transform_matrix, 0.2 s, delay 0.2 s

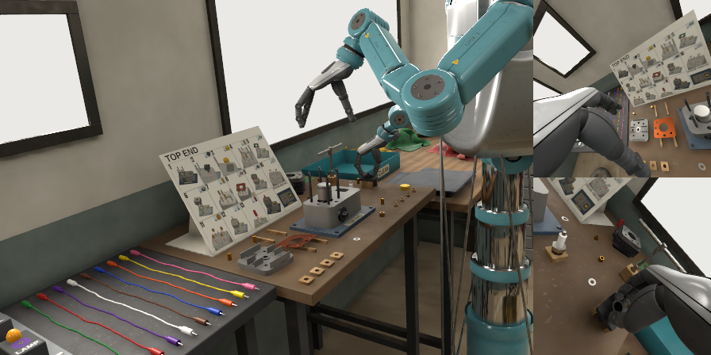R 313 -374 50, 0 0 -100, 97 -26 0, 17, tips 16 32 124, 23 65 124, 6 63 125. L 435 118 329, 0 0 -100, -100 0 0, 96, tips 15 12 123, 21 -106 124, 4 -106 125. Base. Camera 410 1212 498, 16 -95 -26, -99 -14 -10
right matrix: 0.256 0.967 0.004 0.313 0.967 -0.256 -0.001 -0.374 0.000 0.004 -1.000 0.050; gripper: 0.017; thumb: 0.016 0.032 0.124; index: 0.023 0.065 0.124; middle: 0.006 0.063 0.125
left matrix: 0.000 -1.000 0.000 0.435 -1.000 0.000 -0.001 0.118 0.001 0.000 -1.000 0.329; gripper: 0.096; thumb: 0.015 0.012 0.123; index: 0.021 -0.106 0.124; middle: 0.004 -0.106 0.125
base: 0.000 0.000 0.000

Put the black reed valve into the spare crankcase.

right matrix: 0.255 0.967 0.003 0.314 0.967 -0.255 -0.003 -0.373 -0.002 0.003 -1.000 0.097; gripper: 0.002; thumb: 0.017 0.048 0.118; index: 0.023 0.062 0.123; middle: 0.006 0.051 0.120
